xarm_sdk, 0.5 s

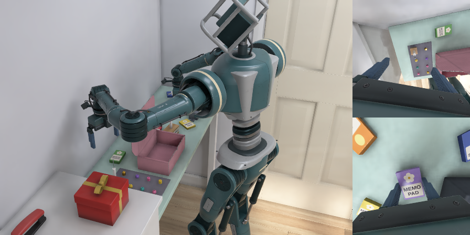R 590 -241 28, 0 0 -100, 57 -82 0, 54. L 353 452 253, 0 0 -100, 0 -100 0, 110. Base. Camera -817 1281 1222, 58 -62 -53, -73 -68 0
right.set_servo_cartesian([590.0, -241.1, 27.5, -180.0, 0.2, 35.0])
right.set_gripper_position(417)
left.set_servo_cartesian([352.7, 451.7, 252.8, 180.0, 0.0, 0.0])
left.set_gripper_position(850)
base.move(0.0, 0.0, 0.0)

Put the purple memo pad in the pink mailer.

right.set_servo_cartesian([544.2, -213.5, 107.6, -179.9, 0.2, 34.9])
right.set_gripper_position(348)
left.set_servo_cartesian([352.6, 451.5, 253.0, 180.0, 0.0, 0.0])
base.move(0.0, -0.1, 0.0)
